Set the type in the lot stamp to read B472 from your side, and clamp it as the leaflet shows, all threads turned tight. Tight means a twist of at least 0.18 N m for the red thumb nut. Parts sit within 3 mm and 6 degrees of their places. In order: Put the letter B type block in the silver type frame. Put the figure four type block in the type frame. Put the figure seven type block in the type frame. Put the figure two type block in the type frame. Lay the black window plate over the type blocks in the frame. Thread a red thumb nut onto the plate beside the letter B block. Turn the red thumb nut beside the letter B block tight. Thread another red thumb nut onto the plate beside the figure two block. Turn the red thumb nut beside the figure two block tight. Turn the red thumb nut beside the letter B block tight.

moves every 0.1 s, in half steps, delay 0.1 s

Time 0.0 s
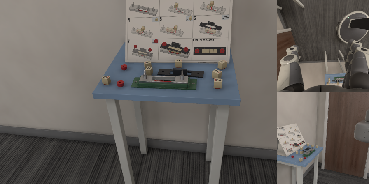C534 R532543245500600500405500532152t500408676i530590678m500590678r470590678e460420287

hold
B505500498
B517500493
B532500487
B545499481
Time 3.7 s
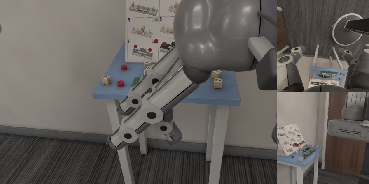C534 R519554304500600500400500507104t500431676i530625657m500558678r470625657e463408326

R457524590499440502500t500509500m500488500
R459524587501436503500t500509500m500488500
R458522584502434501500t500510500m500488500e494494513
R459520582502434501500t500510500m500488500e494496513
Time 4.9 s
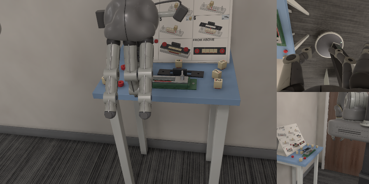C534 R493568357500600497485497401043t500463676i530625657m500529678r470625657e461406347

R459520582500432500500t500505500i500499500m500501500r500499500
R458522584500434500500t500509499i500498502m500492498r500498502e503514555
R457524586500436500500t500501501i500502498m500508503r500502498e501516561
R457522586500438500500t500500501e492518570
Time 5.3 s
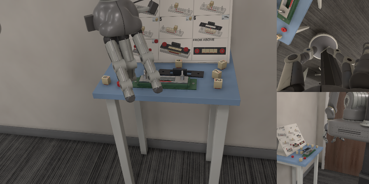C534 R483573378502600496543496410028t500470675i530624658m500522676r470624658e461409360

R453522588500440500500
R454524591500446500500i500505496r500505496
R454524591500452500500i500505496r500505496
R454524591500458500500
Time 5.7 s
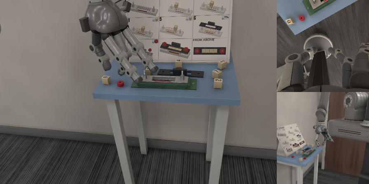C534 R473579398503600497578496437035t500469676i530621660m500528678r470621660e459413377

R454524591500466500500
R453524593500474500500
R452526595503484499500
R454530591503492499500e479536559
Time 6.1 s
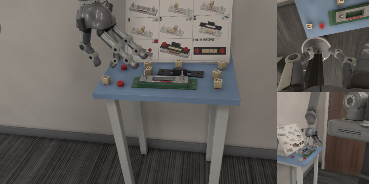C534 R463584418504600497591495458035t500469676i530625657m500528678r470625657e454419392

R460540579e486544555
R474544556e486544551
R487540527e489536539
R496528507e495522524
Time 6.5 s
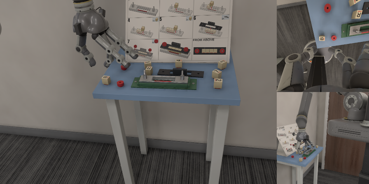C534 R455593433504600498591495460035t500469676i530625657m500528678r470625657e450429404

Re497510510
R501502498
hold
hold
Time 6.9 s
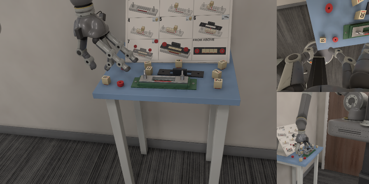C534 R455596434504600498591495460035t500469676i530625657m500528678r470625657e449432407

R502502501500486500500
R503506504500468500500
R503506504500448500500
R503504504500432500500
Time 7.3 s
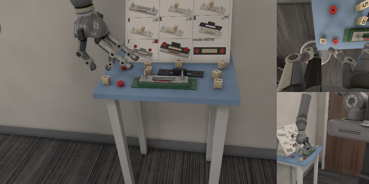C534 R455597434505600499597495476035t500469676i530625657m500528678r470625657e450432408

R501504503500420500500
R501504503500414500500
R502502501500412500500
R502502501500412500500
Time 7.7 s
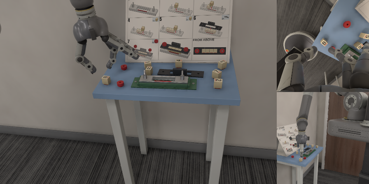C534 R456597435504600502593495537035t500469676i530625657m500528678r470625657e453433406

R502502501500414500500e541510476
R504504502500414500500
R504504502500412500500
R501502503500412500500
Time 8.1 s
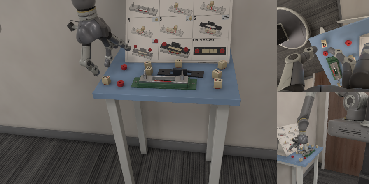C534 R456598435502600504549495587035t500469676i530625657m500528678r470625657e461435401

R501502503500414500500
R504502502500416500500
R504502502500416500500
R501504503500416500500e541524471
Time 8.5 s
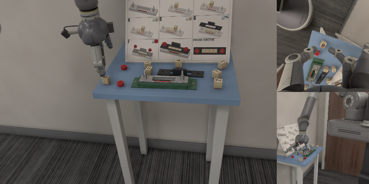C534 R457598436499600505484495599035t500469676i530625657m500528678r470625657e469438397

R501504503500416500500
R503502504500416500500e533522479
R501504503498422499500
R501506503500430500500
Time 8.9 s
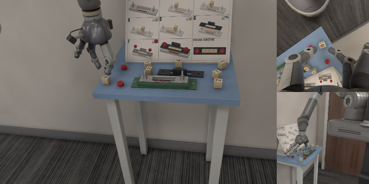C534 R457599436497600503428496569035t500469676i530625657m500528678r470625657e477443391

R501506503500446500500
R503506504500464500500
R502506501500480500500
R500504500
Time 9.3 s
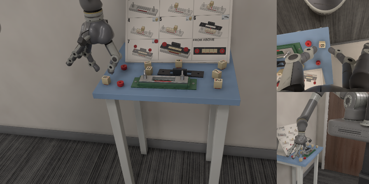C534 R457600437496600502409496540035t500469676i530625657m500528678r470625657e479446390

hold
hold
R501512498
R502524496
R503530499
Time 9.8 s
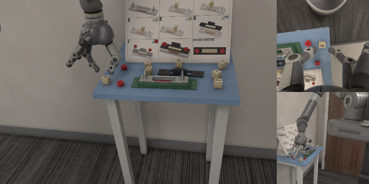C534 R457602437496600502407496538035t500469676i530625657m500528678r470625657e479447391

R502530501e504526511
R498526499e504522509
R500518500
R500508500
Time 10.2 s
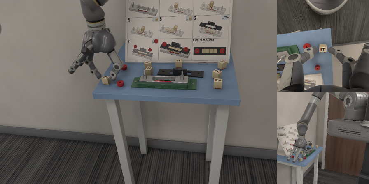C534 R457608436496600501407496538035t500469676i530625657m500528678r470625657e480452393

R500502500
hold
hold
Rt500506500m500494500
hold
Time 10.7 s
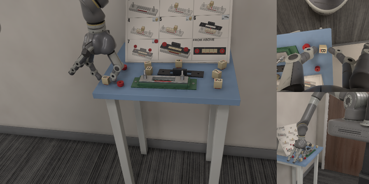C534 R457610436496600502407496538035t500469676i530625657m500528678r470625657e480453394

Rm500494500
Rt500506500m500494500
Rt500506500m500494500
Rt500501499m500498499
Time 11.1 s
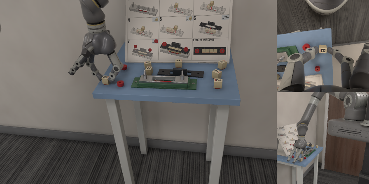C534 R457610436496600502407496538024t500475676i530625657m500522679r470625657e480453394

Rt500504498i500498501m500491496r500498501
Rt500509496i500494505m500484493r500494505
Rt500512496i500493506m500481493r500493506
Ri500492506m500483494r500492506
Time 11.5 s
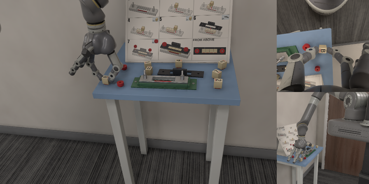C534 R457610436496600502407496538022t500476676i530623658m500521678r470623658e480453394

R500488500i500492506r500492506
R500466500500502500500i500492506r500492506
R500446500500508500500i500492505r500492505
R501434498501520503500i500492505r500492505
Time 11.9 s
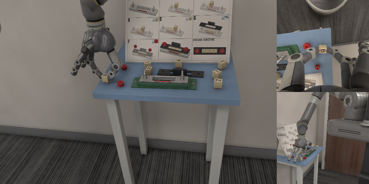C534 R457606437496600502408496538020t500477676i530613666m500520678r470613666e480450393

R515438496503534504500i500492505r500492505
R540454491502548505500i500492505r500492505
R559472489502558505500i500492505r500492505e524488443
R571490489504566506500
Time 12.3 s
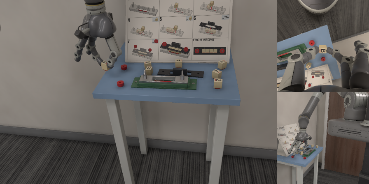C534 R460594436495600504417494555020t500477676i530605671m500520678r470605671e480440383

R572498489506572505500
R570500490507572504500
R569500488507570504500
R572500487508568502500
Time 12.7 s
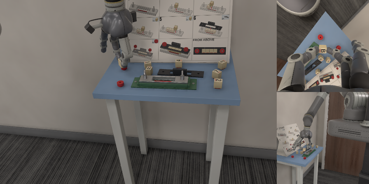C534 R477592433495599511462488592020t500477676i530598675m500520678r470598675e484439375

R573500488506562501500
R571500489504552500500
R568508489503540499500
R561522490504524497500e518522491
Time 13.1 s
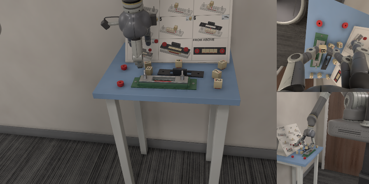C534 R493592431501599517508483598020t500477676i530598676m500520678r470598676e485438371

R542534492503512499500e519530498
R520536496e511528514
R504526502e502518519
R499512502e498506513
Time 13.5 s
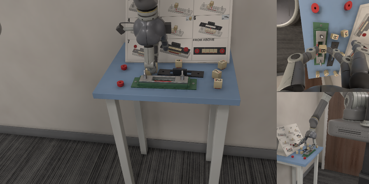C534 R502598429503598518520482596020t500477676i530598676m500520678r470598676e488444371

Re497500505
hold
hold
R499508497498500499500
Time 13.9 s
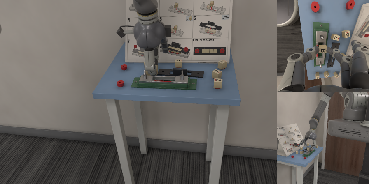C534 R502600429503598518520482596020t500477676i530598676m500520678r470598676e488445372

R500518496496500498500
R501518498
R502512501
R501510498
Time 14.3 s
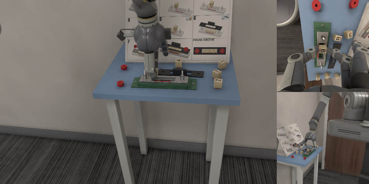C534 R502603429504599516520483597020t500477676i530598676m500520678r470598676e488446375

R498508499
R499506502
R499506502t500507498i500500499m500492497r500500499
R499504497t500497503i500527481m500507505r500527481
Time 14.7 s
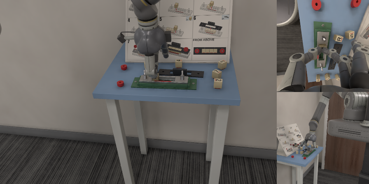C534 R502605429504599516520483597000t500485673i530598676m500506673r470598676e488448376

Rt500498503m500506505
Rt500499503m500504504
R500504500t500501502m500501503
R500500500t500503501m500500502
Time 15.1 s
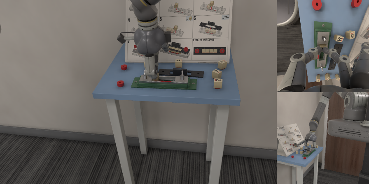C534 R502605429504599517520483597001t500485675i530623659m500508676r470623659e488447376

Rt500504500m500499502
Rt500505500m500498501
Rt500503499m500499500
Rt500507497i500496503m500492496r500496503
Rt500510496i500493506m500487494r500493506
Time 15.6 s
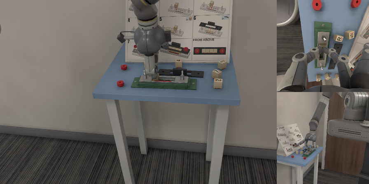C534 R502604429504599517520483597000t500487677i530625657m500508678r470625657e488447376

Rt500505497i500495505m500493496r500495505
R501500503497500501500t500493499i500501500m500508500r500501500
R502498505495500502500t500483500i500505496m500520501r500505496
R502498505492500503500t500482501m500521502
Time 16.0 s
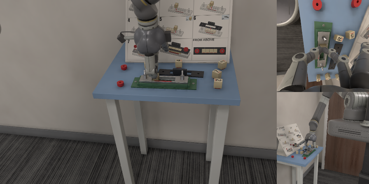C534 R502604428504599516520483597000t500488676i530620661m500507677r470620661e488447376

R503500504490502502500t500486501
R503500504489502504500
R503502504489500504500
R501504503492500503500m500501500
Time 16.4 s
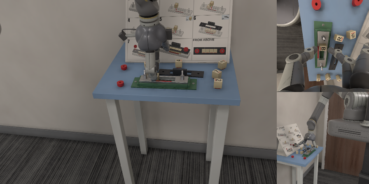C534 R503604429502600509521491597034t500470676i530624657m500527678r470624657e489450376

R501504503495500502500
R499504502
R500506500
R500508500
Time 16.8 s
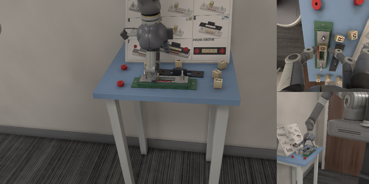C534 R503605430500600504521496598036t500469676i530624657m500528678r470624657e490452377

R500508500
R500510500
R500508500
R500506500
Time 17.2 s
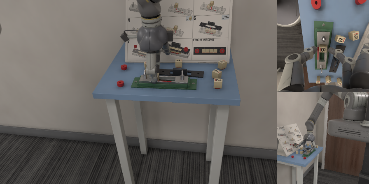C534 R503607430500600504521496598036t500469676i530624657m500528678r470624657e490453377

R500504500
hold
R500502500
hold
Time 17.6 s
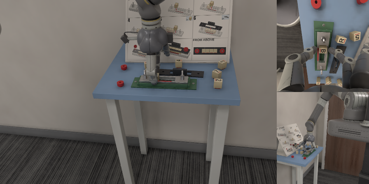C534 R503608430500600504521496598036t500469676i530624657m500528678r470624657e490454378

R500500500
hold
Rt500503500m500497500
Rt500506500m500494500
hold
Rt500505500m500494500
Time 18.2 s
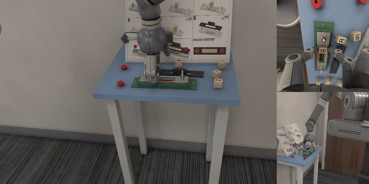C534 R503608430500600504521496598034t500470676i530624657m500527678r470624657e490454378

Rt500502500m500494500
Rt500500499m500494500
Rt500503499m500496498
Rt500507498i500498502m500491496r500498502
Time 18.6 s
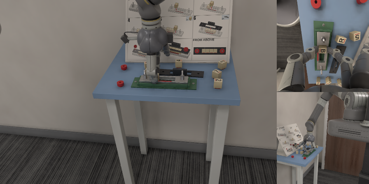C534 R503608430500600504521496598024t500474676i530624657m500522679r470624657e490454378

Rt500512497i500494505m500485494r500494505
Rt500513496i500490508m500482493r500490508
hold
Ri500492506m500481493r500492506
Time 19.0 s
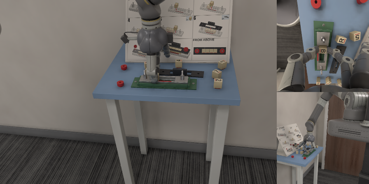C534 R503608430500600504521496598021t500477676i530619662m500521678r470619662e490454378

Ri500492505r500492505
Ri500492505r500492505
Ri500492505r500492505
R498500499i500492505r500492505
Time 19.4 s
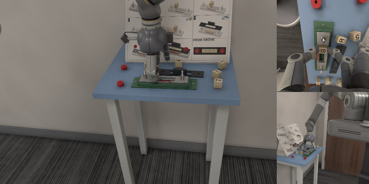C534 R503608430500600504521496598021t500477675i530609669m500521678r470609669e490454378

R497500501i500492505r500492505
R495500502
R495500502
R495500502
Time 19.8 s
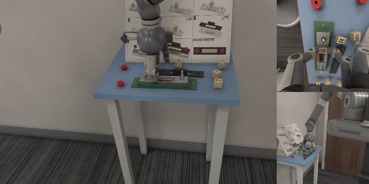C534 R503608430500600504521496598021t500477675i530600674m500521678r470600674e490454378

hold
R497502501
hold
hold
R497500501
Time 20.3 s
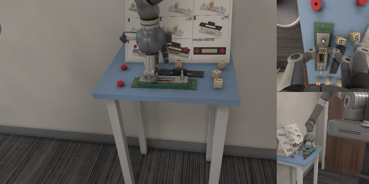C534 R502608430500600504521496598021t500477675i530600675m500521678r470599675e490454378

R496500500
hold
R497500501
hold
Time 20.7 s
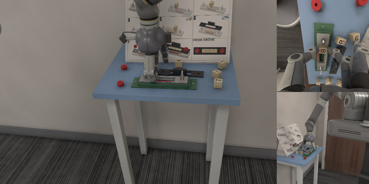C534 R502608430500600504521496598021t500477675i530600675m500521678r470599675e490454379

hold
Rt500505499m500490497
Rt500501500m500499500
Rt500498500m500502500
Rt500497500m500503500
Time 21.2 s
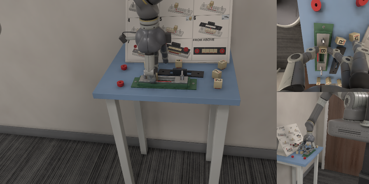C534 R502608430500600504521496598022t500476676i530600675m500522679r470599675e489454379

Rt500496500m500504500
Rt500494500i500507496m500506500r500507496
Rt500494500i500512493r500515491
Rt500497500i500521486r500519487
